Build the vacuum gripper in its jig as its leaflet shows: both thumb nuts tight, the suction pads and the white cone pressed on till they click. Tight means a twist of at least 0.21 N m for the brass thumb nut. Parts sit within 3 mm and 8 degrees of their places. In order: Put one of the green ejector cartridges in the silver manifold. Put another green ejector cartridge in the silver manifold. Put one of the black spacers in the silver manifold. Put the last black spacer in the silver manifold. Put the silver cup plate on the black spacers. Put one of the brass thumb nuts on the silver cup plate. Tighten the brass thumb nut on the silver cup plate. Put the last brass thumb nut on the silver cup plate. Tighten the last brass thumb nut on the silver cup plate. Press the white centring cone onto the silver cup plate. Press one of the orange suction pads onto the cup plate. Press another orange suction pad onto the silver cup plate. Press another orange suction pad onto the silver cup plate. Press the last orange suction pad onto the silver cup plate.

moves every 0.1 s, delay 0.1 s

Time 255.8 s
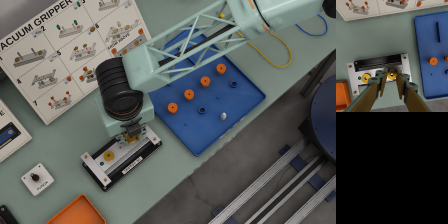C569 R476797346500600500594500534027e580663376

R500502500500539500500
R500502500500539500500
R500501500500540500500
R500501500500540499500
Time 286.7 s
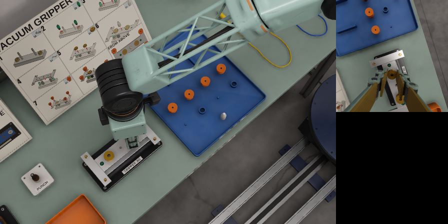C569 R477798346500600500516500401027e579664376

R500499500500538500500
R500499500500539500500
R500499500500539500500
R500499500500539500500
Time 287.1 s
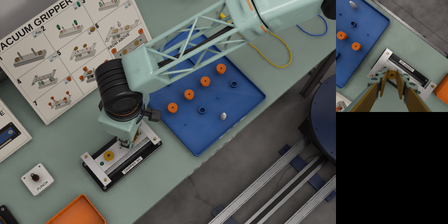C569 R477798346500600500458500409027e579664376

R500499500500539500500
R500499500500539500500
R500499500500539500500
R500499500500539500500
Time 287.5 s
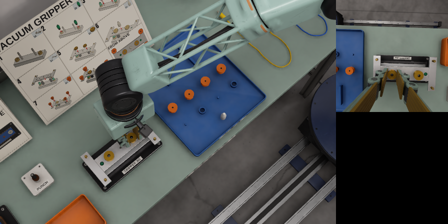C569 R476798346500600500414500450027e579664376

R500499500500539500500
R500499500500539500500
R500499500500539500500
R500499500500539500500
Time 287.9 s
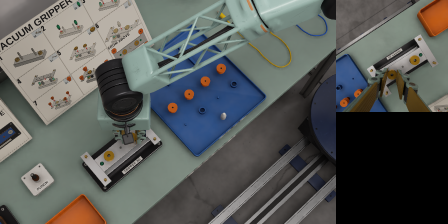C569 R477798346500600500400500508027e580664376

R500499500500539500500
R500499500500539500500
R500499500500539500500
R500499500500539500500
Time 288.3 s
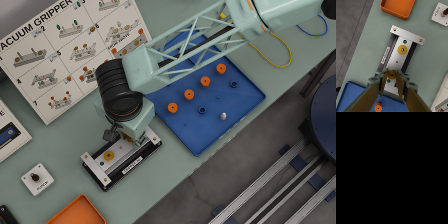C569 R477798346500600500423500563027e580664376

R500499500500535500500
R500499500500520500500
R500499500500506500500
hold
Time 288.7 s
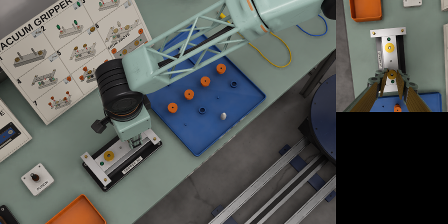C569 R477798346500600500454500589027e580664376

hold
R500499500500500500510
R500499500500500500509
hold
hold
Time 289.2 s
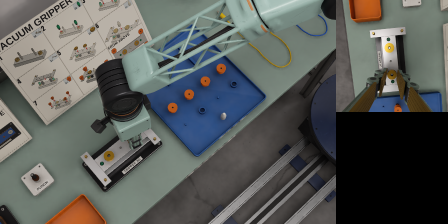C569 R476798346500600500454500589035e580664376

R500501500500498500500
R500501500500491500500
R500501500500483500500
R500500500500473500500
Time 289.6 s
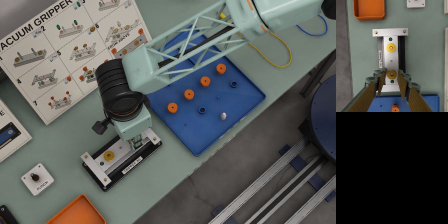C569 R476798346500600500446500584036e580664376

R500500500500464500500
R500500500500461500500
R500500500500461500500
R500500500500461500500
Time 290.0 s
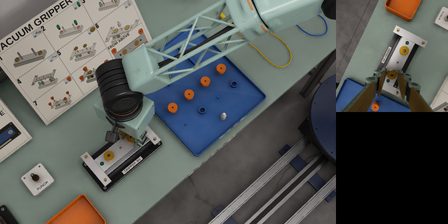C569 R476798346500600500410500544036e580664376

R500500500500461500500
R500500500500461500500
R500500500500460500500
R500500500500460500500
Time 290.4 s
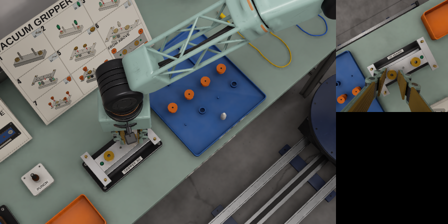C569 R476798346500600500401500485036e580664376

R500500500500461500500
R500500500500461500500
R500500500500461500500
R500500500500461500500
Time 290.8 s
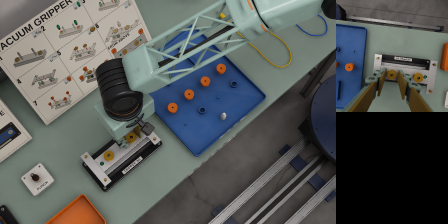C569 R476798346500600500428500431036e580664376

R500500500500461500500
R500500500500461500500
R500500500500461500500
R500500500500461500500
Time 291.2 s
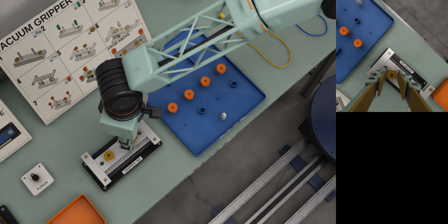C569 R476798346500600500480500402036e579664377

R500500500500461500500
R500500500500461500500
R500500500500461500500
R500500500500462500500
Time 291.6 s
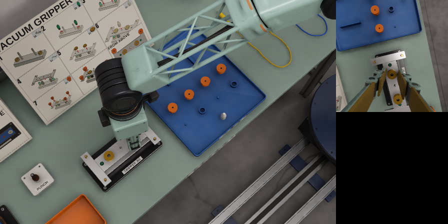C569 R476798346500600500540499408036e579664377

R500501500500471500500
R500500500500486500500
R500500500
hold
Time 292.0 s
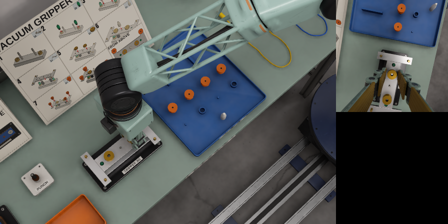C569 R476798346501600500569499428036e579664376

R500500500500500501464
hold
R500500500500501500500
hold
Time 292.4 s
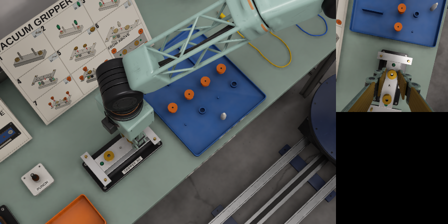C569 R476798346500600500569500428036e580664376

R500500500
hold
hold
hold
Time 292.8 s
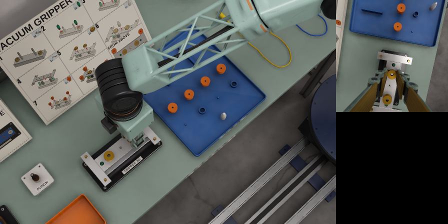C569 R476798346500600500568500427026e579664376

R500500500500509500500
R500500500500525500500
R500500500500536500500
R500500500500539500500
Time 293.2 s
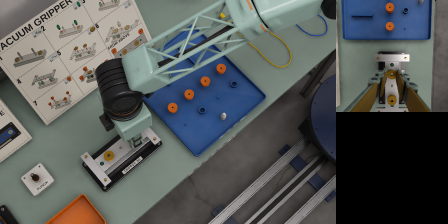C569 R476798346500600500548500412026e579664376

R500500500500539500500
R500500500500539500500
R500500500500539500500
R500500500500539500500
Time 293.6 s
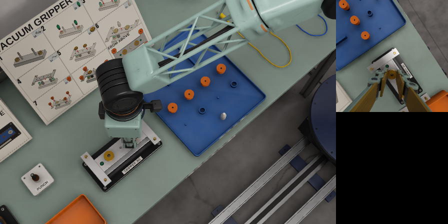C569 R476798346500600500489500401026e580664376

R500500500500538499500
R500500500500539499500
R500499500500539500500
R500499500500539501500
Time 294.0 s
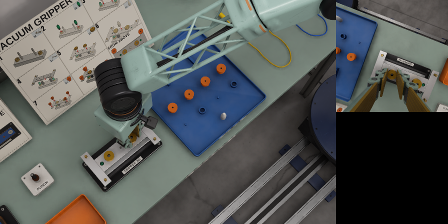C569 R476798346501600500435500424026e579665376

R500499499500539500500
R500499499500539500500
R500499500500540500500
R500500500500540500500
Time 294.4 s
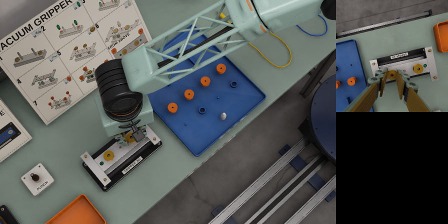C569 R476798346500600500403500474027e579664376

R500500500499540500500
R500500500500539500500
R500500500500539500500
R500500500500540500500
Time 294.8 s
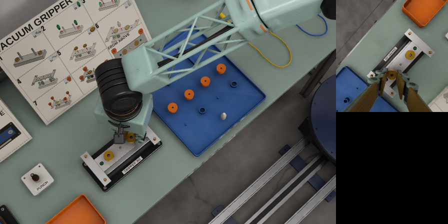C569 R476798346500600500406500534027e579664376

R500500500500531500500
R500500500500514500500
R500500500500504500500
hold
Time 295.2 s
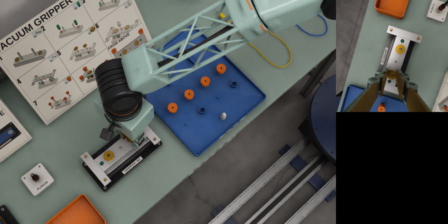C569 R476798346500600500423500564027e579664376

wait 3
R500501500
hold
hold
R500501500500508500500
R500501500500515500500
R500501500500518500500
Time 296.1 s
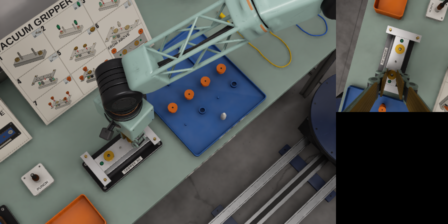C569 R476798346500600500426500567027e579664376

R501501500500518500500
R500501500500517500500
R500500500500516500500
R500500500500510499500
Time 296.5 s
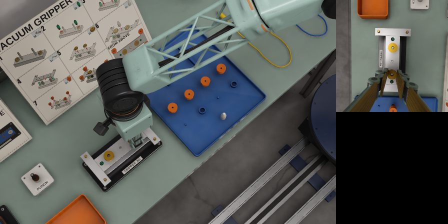C569 R476798346500600500447500585027e580664376

hold
hold
R500500500500500501510
hold
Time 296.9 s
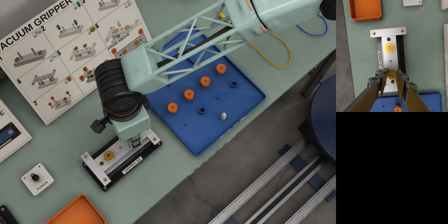C569 R476798346501600500454500589026e579665376

hold
R500500500
hold
hold
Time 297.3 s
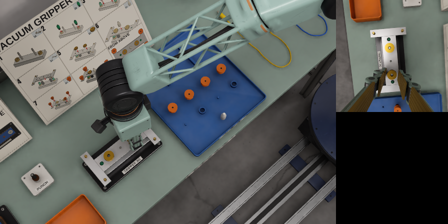C569 R476798346500600500454500589036e580664376

R502491501499500499500
R506482502496499499500
R517481506488495497500
R528488509481492495500
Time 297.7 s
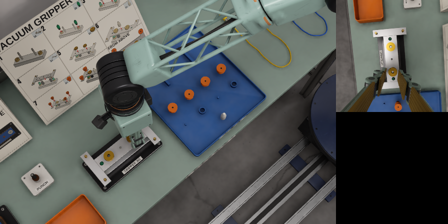C569 R479794347501600496452504588036e581661378

R533494512476491495500
R536495511473492496500
R536497513472494498500
R536499513471497500500
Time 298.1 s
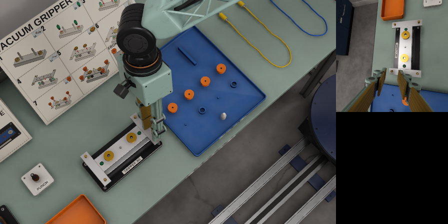C569 R493791351507593464443534575037e585649394

R536501513473500502500
R535501513475502505500
R536502512479504507500
R535504513482506509500
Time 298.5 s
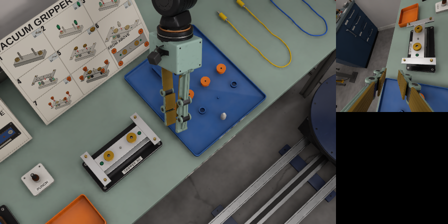C569 R509791356499574433439553559036e589642412

R534504513487508510500
R534505514492509511500
R536505512497509512500
R535505512502509512500
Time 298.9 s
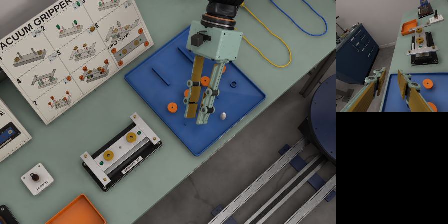C569 R524793362477560423437551559036e593637423

R534507512507508511500
R533510511511506511500
R530514510514504510500
R524517508517502510500
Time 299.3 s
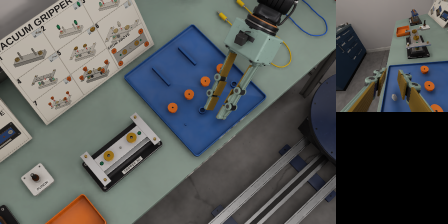C569 R538797367456561434437532571036e600630422

R516518505518500509500
R508518502519499508500
R503513500515498506500
R501505498508499502500
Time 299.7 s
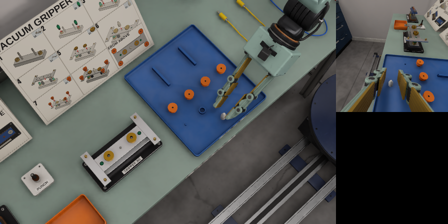C569 R544804370446568450435504576036e601629413

R499501500
hold
hold
hold
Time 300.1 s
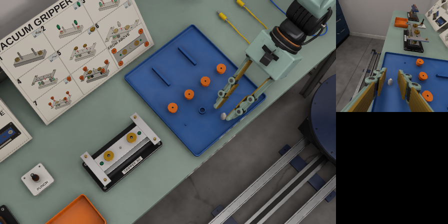C569 R544804370446569453434500576036e602628410

R500506499
R499512499
R499514499
R500513499
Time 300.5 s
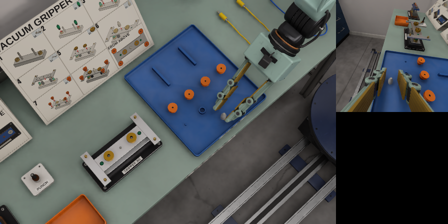C569 R544808369446570453434500576036e599630410

R500513500
R500513500
R500507500
hold
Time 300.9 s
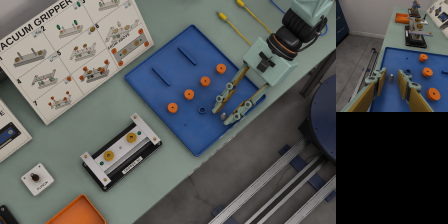C569 R544813369446569453434500575036e594636409

hold
R500500500500500500463
hold
hold
hold
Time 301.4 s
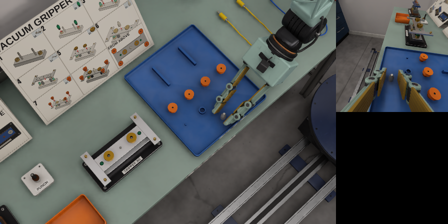C569 R544813369446569453434500575034e594637409

hold
hold
hold
hold
R500489500
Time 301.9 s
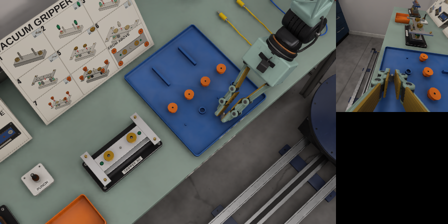C569 R544813369446569453434500575015e594636409

R500476500
R501463500
R497456498
R485458494
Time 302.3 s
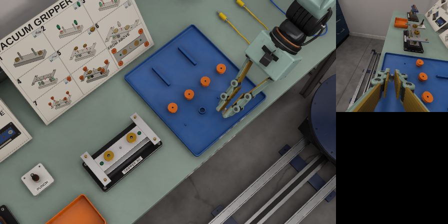C569 R544802369446569453435500576015e602628410

R472466489
R460482485
R455493483
R452500482
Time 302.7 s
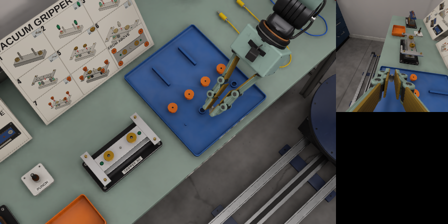C569 R531789364447570453434501575014e614618408

R452500481
R452500481
R452501481
R453501481
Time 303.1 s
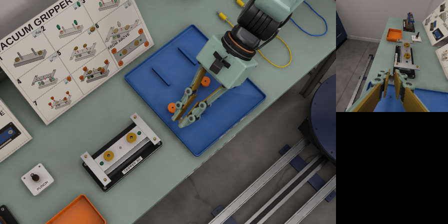C569 R509790356448571452434501575014e607623403

R453500481
R452500481
R452501481
R453501482
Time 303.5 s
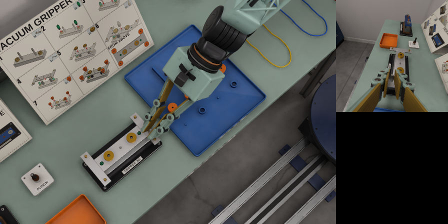C569 R488790348448571453434501575014e600631399

R457501482
R466500486
R476500490
R488500495
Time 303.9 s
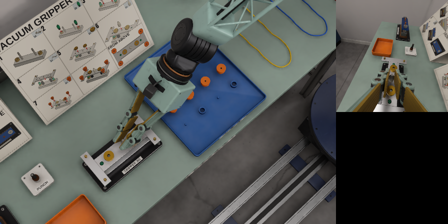C569 R472790341447571453434501575014e592640395

R496500499499501502500
hold
hold
R501507499
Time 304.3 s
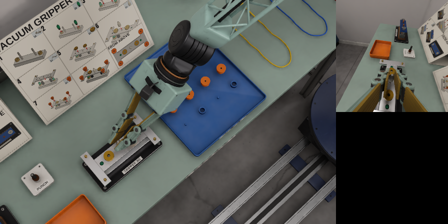C569 R470790341445569453435500576014e591642394

R501512499
R500512499
R501509500
R501508500
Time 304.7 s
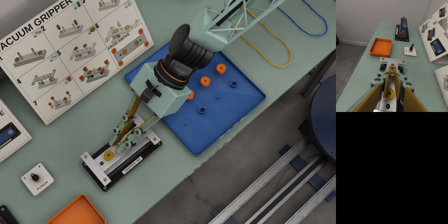C569 R470794340445569453435500576014e589644394

R500509500
R500510500
R500510500
R501511500
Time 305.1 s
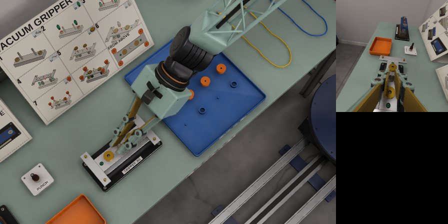C569 R470797340445568452435500576014e588646393

hold
hold
R500504500
R500499500
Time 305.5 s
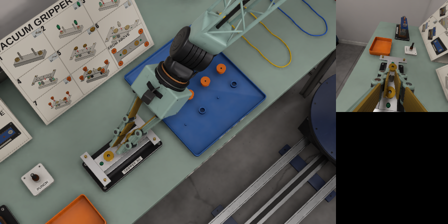C569 R470797340445568452435500576014e588646393

R500498500
hold
hold
R500498500500500500510
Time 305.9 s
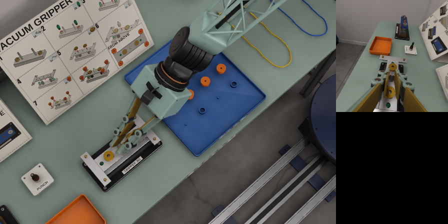C569 R470797340445569453435500576014e588645393

R500498500500500500500
hold
hold
hold
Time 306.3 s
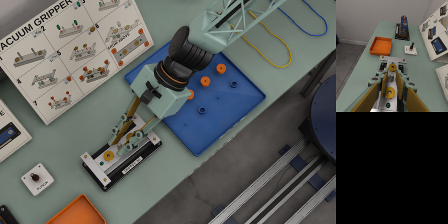C569 R470796340446569453435500576025e588645393

hold
R501490500500500500515
R503480502500500500521
R512474511
R521479521500500500500
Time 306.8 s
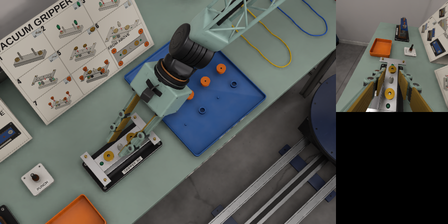C569 R470792341445569453435500576046e591642394

R530487528
R534497532499499500500
R536503534499499500500
R536503535
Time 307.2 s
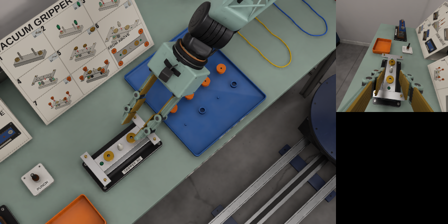C569 R482786352444568453435499576046e598632401

R537502533
R536504533499499499500
R535511532
R530520528
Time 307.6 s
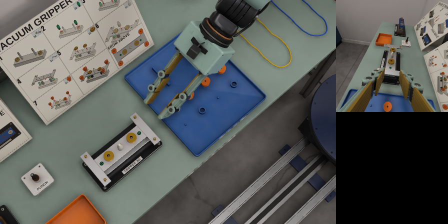C569 R498786367443567452435499576046e603626410

R519532517500500499500
R508541507
R501537501
R500525501
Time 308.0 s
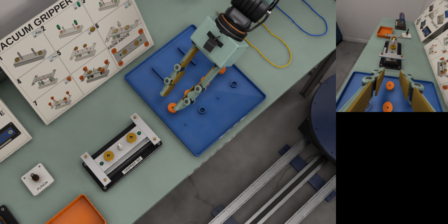C569 R507799375443566452435500576046e598632416

R501511501
R501504500
hold
R500500500
